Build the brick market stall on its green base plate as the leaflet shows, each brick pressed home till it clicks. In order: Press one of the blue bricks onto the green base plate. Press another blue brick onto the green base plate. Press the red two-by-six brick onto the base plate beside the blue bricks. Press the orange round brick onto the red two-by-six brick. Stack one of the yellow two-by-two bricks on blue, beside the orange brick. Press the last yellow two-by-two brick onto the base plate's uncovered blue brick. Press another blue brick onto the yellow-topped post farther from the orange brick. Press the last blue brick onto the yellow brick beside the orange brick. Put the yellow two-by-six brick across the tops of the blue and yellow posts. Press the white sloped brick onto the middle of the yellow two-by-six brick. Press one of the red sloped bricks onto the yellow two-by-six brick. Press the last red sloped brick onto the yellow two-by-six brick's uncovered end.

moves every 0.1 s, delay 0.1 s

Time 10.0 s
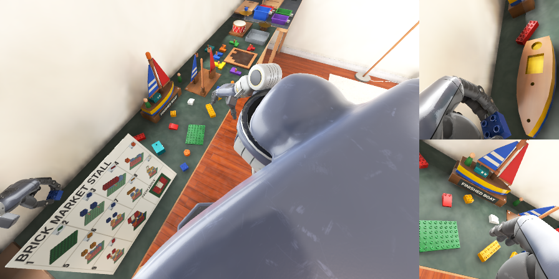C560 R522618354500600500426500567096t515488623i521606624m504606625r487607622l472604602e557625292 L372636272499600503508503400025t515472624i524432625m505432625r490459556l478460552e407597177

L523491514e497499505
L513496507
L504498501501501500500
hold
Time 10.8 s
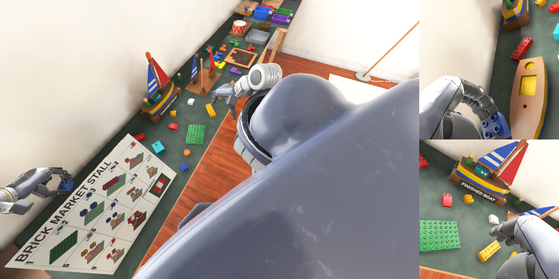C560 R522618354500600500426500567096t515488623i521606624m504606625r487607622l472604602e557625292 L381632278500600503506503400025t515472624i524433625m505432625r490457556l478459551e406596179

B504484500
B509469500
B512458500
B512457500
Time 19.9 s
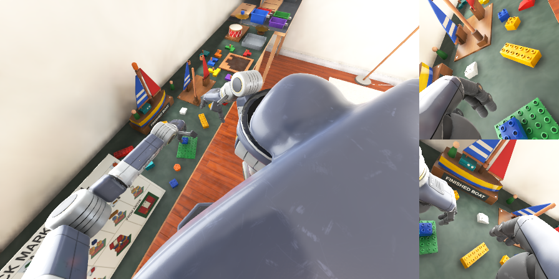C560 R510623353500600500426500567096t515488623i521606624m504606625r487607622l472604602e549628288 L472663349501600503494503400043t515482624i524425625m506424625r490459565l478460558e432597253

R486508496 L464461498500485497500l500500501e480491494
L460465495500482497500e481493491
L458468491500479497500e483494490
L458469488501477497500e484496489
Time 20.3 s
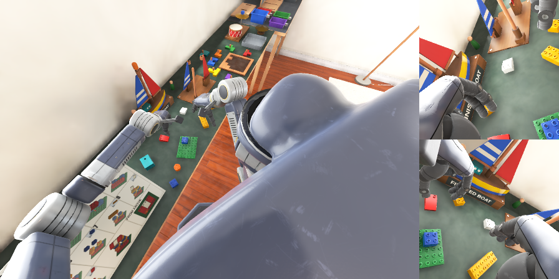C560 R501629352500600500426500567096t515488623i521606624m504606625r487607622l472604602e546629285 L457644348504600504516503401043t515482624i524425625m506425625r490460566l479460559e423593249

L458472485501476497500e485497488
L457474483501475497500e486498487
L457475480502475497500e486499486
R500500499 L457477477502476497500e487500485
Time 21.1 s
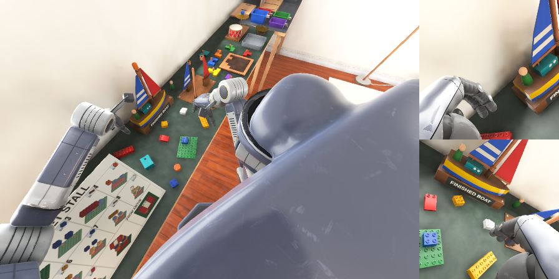C560 R501629353500600500426500567096t515488623i521606624m504606625r487607622l472604602e545629285 L419622332507599514578503437043t515482624i524425625m506425625r490460566l478460560e410593236

L461487467501489500500e488502474
L461488465500494500500e488503470
L462490464e489503466
L463492463e491503464
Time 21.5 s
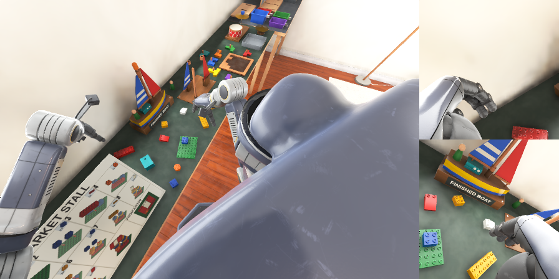C560 R501629353500600500426500567096t515488623i521606624m504606625r487607622l472604602e545629285 L401616317506598517588503452043t515482624i524425625m506425625r490460566l478460560e405594224

L464494461e493504462
L465496460e496505462
L467498459e500506462
L468501458e503507462
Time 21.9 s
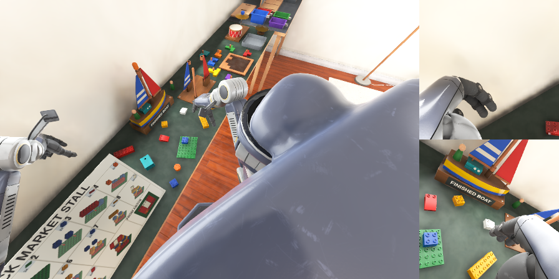C560 R501629353500600500426500567096t515488623i521606624m504606625r487607622l472604602e546629285 L385613301506598517588503452043t515482624i524425625m506425625r490460566l478460560e402596207

L469504457e506508463
L470505457e509508464
L472507457e512508466
L474510456e515509468
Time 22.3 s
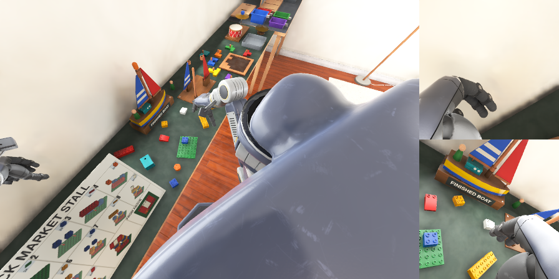C560 R501629353500600500426500567096t515488623i521606624m504606625r487607622l472604602e546629286 L371615282506598517588503452043t515482624i524425625m506425625r490460566l478460560e405599190

L475513455e517509470
L476515455e518509472
L478518456e520509475
L480520456e520509478
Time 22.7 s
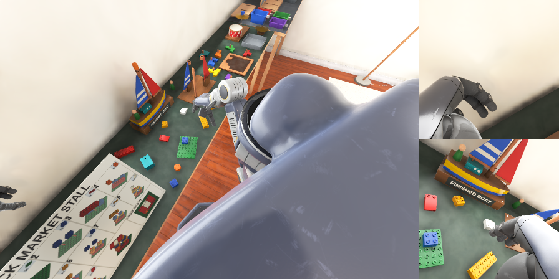C560 R501629353500600500426500567096t515488623i521606624m504606625r487607622l472604602e546629286 L360620262506598517588503452043t515482624i524425625m506425625r490460566l478460560e412603177

L481522457e521509481
L482524457e521508484
L485527458e521508486
L487530459
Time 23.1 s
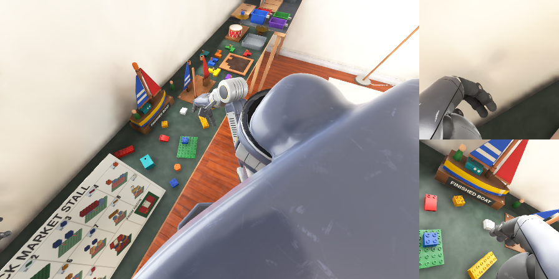C560 R501629353500600500426500567096t515488623i521606624m504606625r487607622l472604602e546629285 L351631243506598517588503452043t515482624i524425625m506425625r490460566l478460560e422607168

L488532460
L490533462
L492534465
L495534469
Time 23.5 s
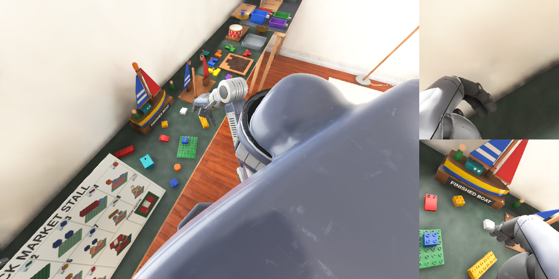C560 R501629353500600500426500567096t515488623i521606624m504606625r487607622l472604602e546629286 L345645225506598517588503452043t515482624i524425625m506425625r490460566l478460560e431611165

L497532475e509504498
L498528482
L499522490
L501517497
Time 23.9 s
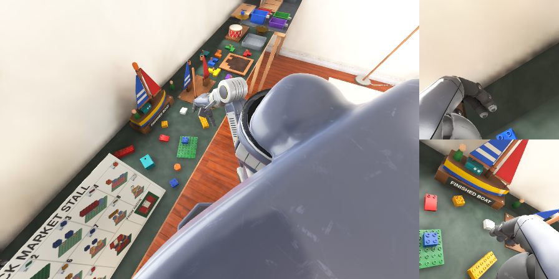C560 R501629353500600500426500567096t515488623i521606624m504606625r487607622l472604602e546629286 L343659214506598517588503452043t515482624i524425625m506425625r490460566l478460560e435613164

L502509501
L501502500
hold
hold
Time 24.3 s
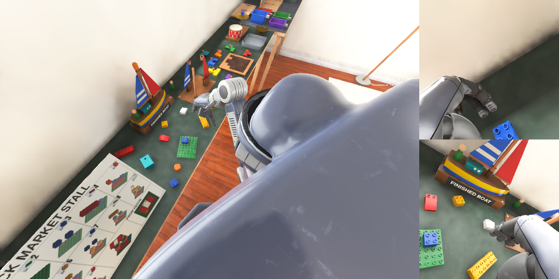C560 R501629353500600500426500567096t515488623i521606624m504606625r487607622l472604602e546629286 L343664213506598516588503452043t515482624i524425625m506425625r490460566l478460560e436614166

hold
hold
R502500500 L501499501
hold
R502499500 L502499501
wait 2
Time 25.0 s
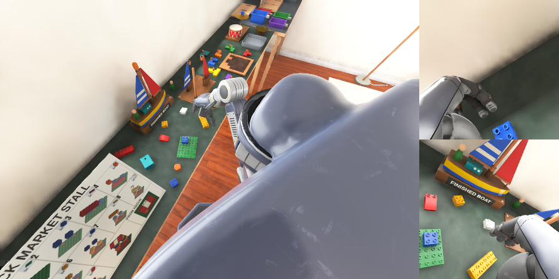C560 R502629353500600500426500567096t515488623i521606624m504606625r487607622l472604602e546629286 L343664214506598516588503452043t515482624i524425625m506425625r490460566l478460560e436614166

hold
L501507500
L501515500
L501519500
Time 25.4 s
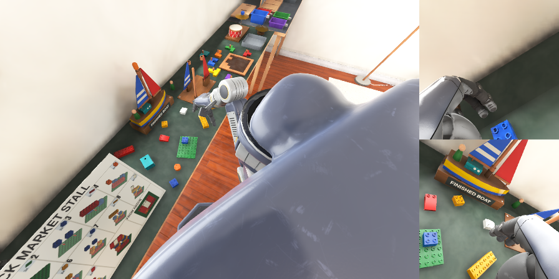C560 R502629353500600500426500567096t515488623i521606624m504606625r487607622l472604602e546629286 L344666214506599516588503452043t515482624i524425625m506425625r490460566l478460560e436615166

L501518500
L501513500
L501507500
L501503500
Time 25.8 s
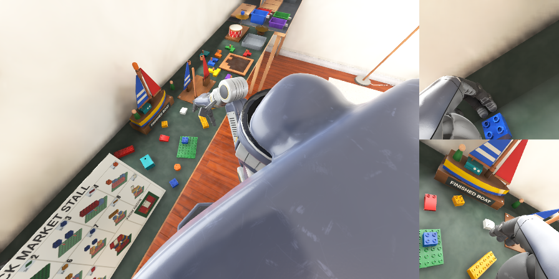C560 R502629353500600500426500567096t515488623i521606624m504606625r487607622l472604602e546629286 L344673214506598516588503452043t515482624i524425625m506425625r490460566l478460560e436616168

hold
hold
Lt500496500i499503500m500505500
Lt500488500i499511500m500512500
Li500511500m500512499
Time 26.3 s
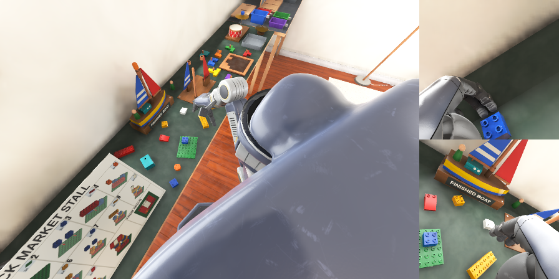C560 R502629353500600500426500567096t515488623i521606624m504606625r487607622l472604602e546629286 L344674214506598516588503452041t515482624i524425625m506425626r490460566l478460560e436616168

Lt500490500i500510500m500506499
Lt500494498i500502499m500504498
Lt502478493i498509497m499511496r500499498l500500498
Lt504464485i497516494m499518492r500500497
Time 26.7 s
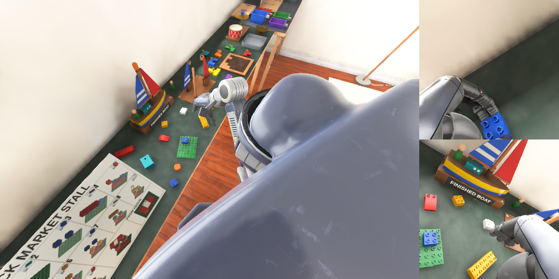C560 R502629353500600500426500567096t515488623i521606624m504606625r487607622l472604602e546629286 L344674214506598516588503452028t515476625i524433626m506433626r490460566l478460560e436616168

Lt505460482i497519493m499520491l501500497
L501497500i498521493m499521491r500500497
L501489500r500500497l501499498
L501479500l501500498e498495493
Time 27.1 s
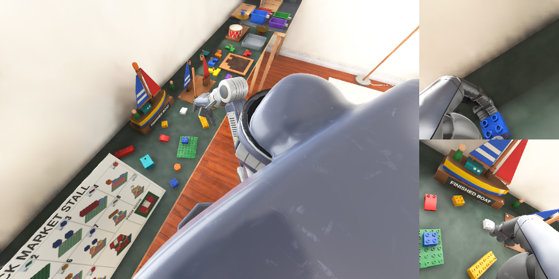C560 R502629353500600500426500567096t515488623i521606624m504606625r487607622l472604602e546629286 L344674214506598516588503452025t515473624i523433625m506433625r490460563l479460557e436616168

L500468500m500522490r500500497l500500498e497493490
L500460502e495492490
L500453507t504462484m499521491r500499497l500500498e491490491
L499449511e486487492
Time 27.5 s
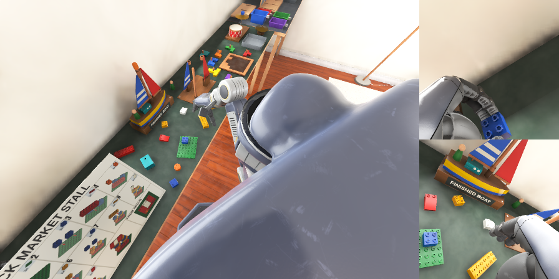C560 R502629353500600500426500567096t515488623i521606624m504606625r487607622l472604602e546629286 L344661215505598516588503452025t515473624i524433625m507433625r490460559l479460554e435614165

L500449517t504464484i497519493m498520491r500499498l500499498e482486495
L502450521e480485497
L506453525t504464485i497518494m500519492r499499499l500499498e480485499
L510455527r499499499e480486501
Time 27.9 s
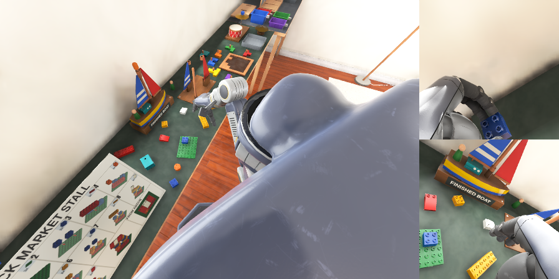C560 R502629353500600500426500567096t515488623i521606624m504606625r487607622l472604602e546629286 L343639222505599516588503452025t515474624i524433625m506434625r490459557l478459552e428608162

L516457528l500499499e482487502
L522459528i499519493r500499499e484488503
L528462526e487490503
L533465523t503463484m500519491e489491503
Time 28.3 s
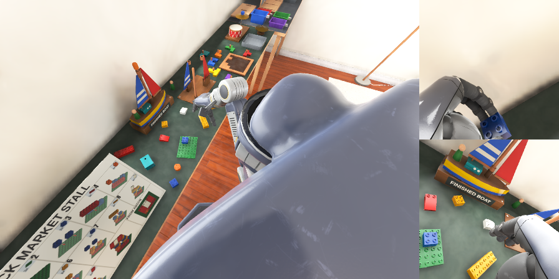C560 R502629353500600500426500567096t515488623i521606624m504606625r487607622l472604602e546629286 L350620234505599516588503452025t515474624i523433625m505434626r490458556l478458551e421602163

L538468520e491493502
L543471518e492494503
L546476514e493495503
L548480512e494496503
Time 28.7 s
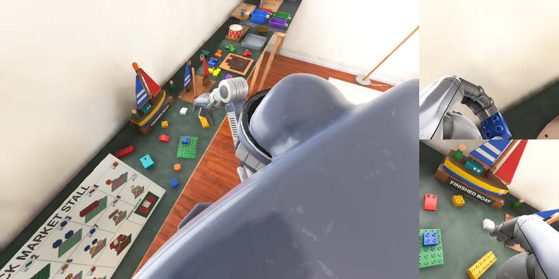C560 R502629353500600500426500567096t515488623i521606624m504606625r487607622l472604602e546629286 L366606243505599516588503452025t515474624i524433625m505434625r490458556l478458551e417599164

L547487510e495499504
L545493508e497501505
L539498507e498503506
L531501506e498503506
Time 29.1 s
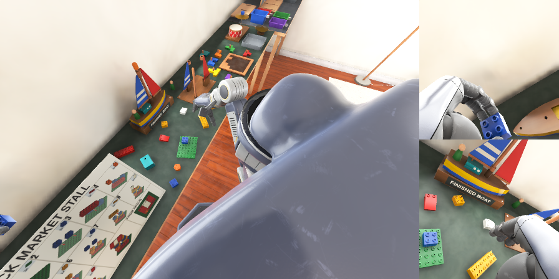C560 R502629353500600500426500567096t515488623i521606624m504606625r487607622l472604602e546629286 L386600248505599516588504453025t515474624i524433625m505434625r490458556l478458551e415598165

L517502503
L506501500
hold
hold
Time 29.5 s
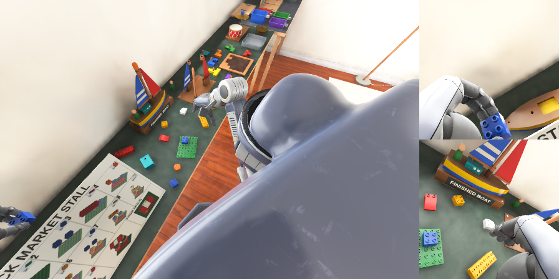C560 R502629353500600500426500567096t515488623i521606624m504606625r487607622l472604602e546629286 L394600250505599516588503452025t515474624i524433625m505434625r490458556l478458551e414599167

R501500499
hold
B500498500
B500491500
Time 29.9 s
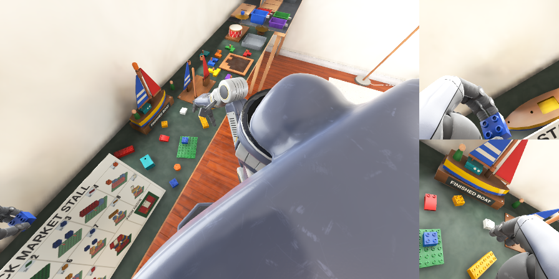C560 R502629353500600500426500567096t515488623i521606624m504606625r487607622l472604602e546629286 L394600250506598516588503452025t515474624i524433625m505434625r490458556l478458551e415599167

B500481500
B501471500
B501462500
B501454500
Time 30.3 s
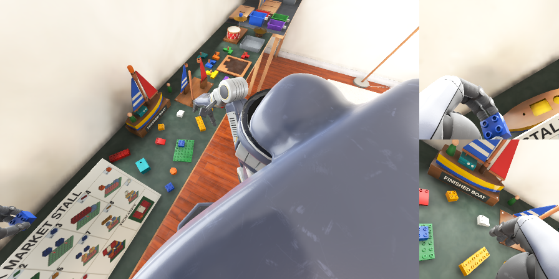C560 R502629354500600500426500567096t515488623i521606624m504606625r487607622l472604602e545629285 L394601250506598517588503452025t515474624i524433625m505434625r490458556l478458551e414599167

L502499501 B501447500
B501442501
B501439501
B501436500
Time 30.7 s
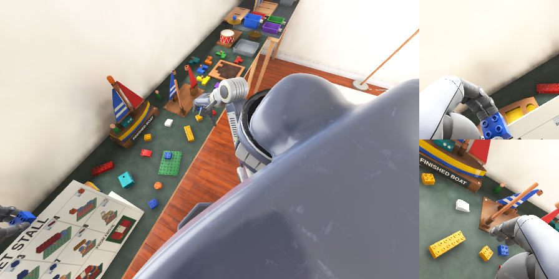C560 R502629353500600500426500567096t515488623i521606624m504606625r487607622l472604602e544629283 L394600250506598516588503452025t515474624i524433625m505434625r490458556l478458551e412599165

B501434500
B501435500
B502437500
B502440500
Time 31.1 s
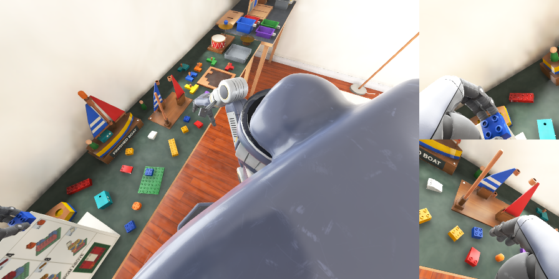C560 R501629353500600500426500567096t515488623i521606624m504606625r487607622l472604602e543629283 L394600250506599516588503452025t515474624i524433625m505434625r490458556l478458551e412599164

B501444501
B501450501
B501458500
B500466500
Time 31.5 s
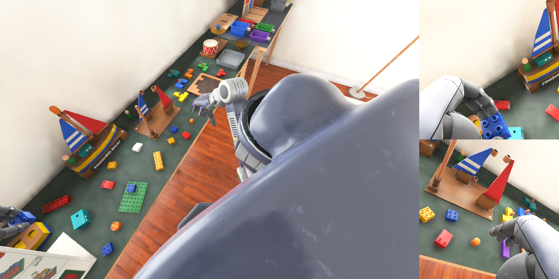C560 R501629353500600500426500567096t515488623i521606624m504606625r487607622l472604602e543629283 L394600250505599516588503452025t515474624i524433625m505434625r490458556l478458551e412599164

B500475500
B500484500
hold
hold
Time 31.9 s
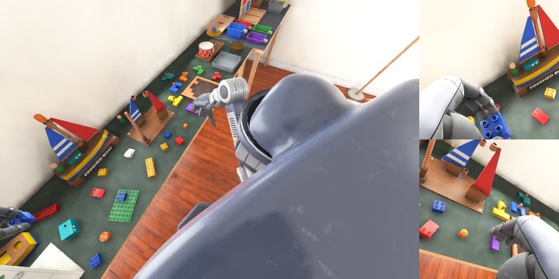C560 R501629352500600500426500567096t515488623i521606624m504606625r487607622l472604602e544629284 L394600249505599516588503452025t515474624i524433625m505434625r490458556l478458551e414599166

hold
hold
hold
hold
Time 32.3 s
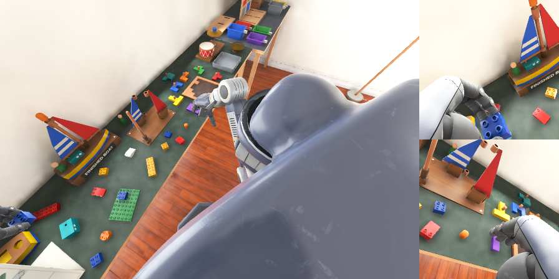C560 R502629353500600500426500567096t515488623i521606624m504606625r487607622l472604602e546629286 L394600250506598516588503452025t515474624i524433625m505434625r490458556l478458551e415599167

L506511503500496500500
L509524504500492500500
L512533506500486500500
L514539508500481500500e517522512
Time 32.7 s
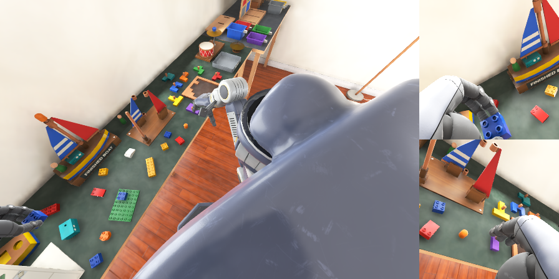C560 R502629353500600500426500567096t515488623i521606624m504606625r487607622l472604602e546629286 L396608251504599517592503460025t515474624i524433625m505434625r490458556l478458551e417603168

L515543509500479500500e519522513
L515544508500479501500e520522514
L515545508500484501500e520518508
L514546508500490501500e517512501
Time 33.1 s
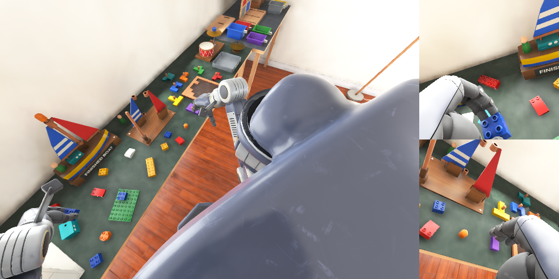C560 R502629353500600500426500567096t515488623i521606624m504606625r487607622l472604602e545629285 L402627255499598518599503490025t515474624i524433625m505434625r490458556l478458551e426613173

L513546507e513506496
L513546507500499500500e508502495
L512543506
L510540505
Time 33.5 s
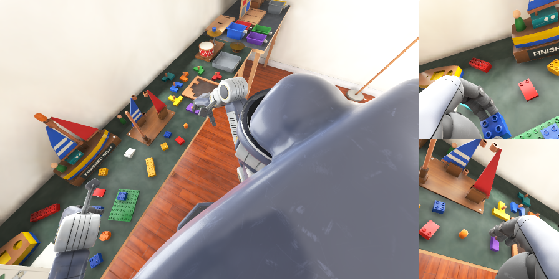C560 R501629353500600500426500567096t515488623i521606624m504606625r487607622l472604602e546629286 L407645259497598517600503496025t515474624i524433625m505434625r490458556l478458551e432616173

L508535504
L505529503
L503522501
L501516499
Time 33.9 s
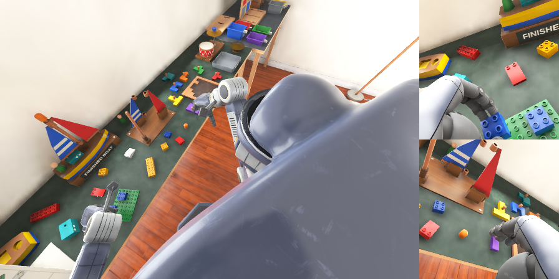C560 R501629353500600500426500567096t515488623i521606624m504606625r487607622l472604602e546629286 L411662261497598517600503496025t515474624i524433625m505434625r490458556l478458551e433617172

L500508499
hold
Lt502464484i497520493r500499500
hold
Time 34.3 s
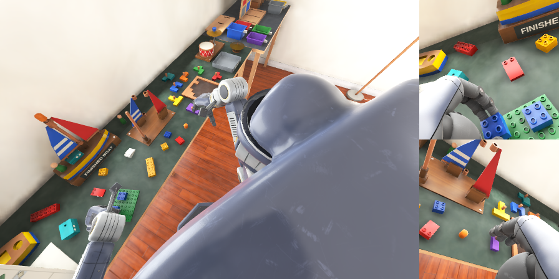C560 R501629353500600500426500567096t515488623i521606624m504606625r487607622l472604602e546629286 L411665261498598517600503496025t515474624i524433625m505434625r490458556l478458551e433617172

hold
hold
L500500498
hold
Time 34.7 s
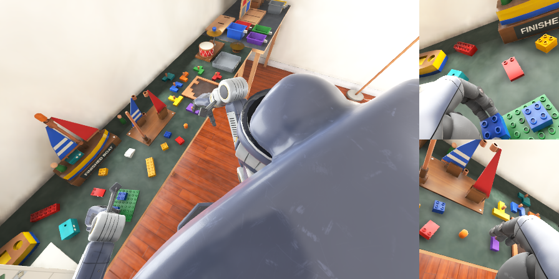C560 R501629353500600500426500567096t515488623i521606624m504606625r487607622l472604602e546629286 L411665261498598517600503496025t513474624i523434625m505434625r490457556l478458551e433617172

hold
Lt505463485i498518494m500519492
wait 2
L500502499500500499500
L499505498501500499500
L499509498501500499500
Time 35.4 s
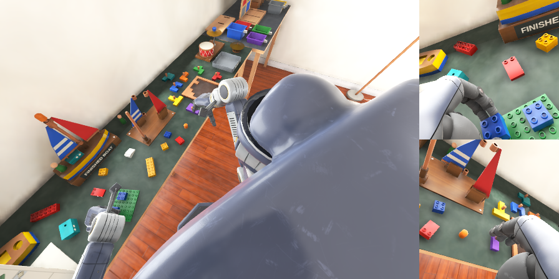C560 R501629353500600500426500567096t515488623i521606624m504606625r487607622l472604602e545629286 L410666261498598517600503496025t513474624i523434625m506434626r490457556l478458551e433616172

L501511499
L501509500
L500506500
L501505499t506464485m500518492
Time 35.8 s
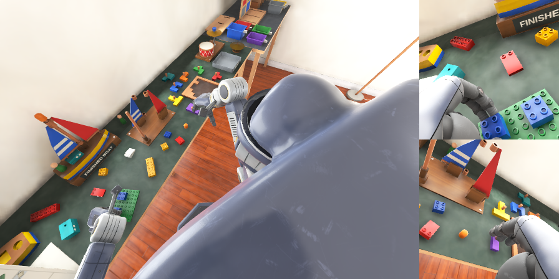C560 R501629353500600500426500567096t515488623i521606624m504606625r487607622l472604602e546629286 L410670261499598518600502496025t513474624i523434625m506434626r490457556l478458551e433616171

L501504499
L500502499
hold
hold
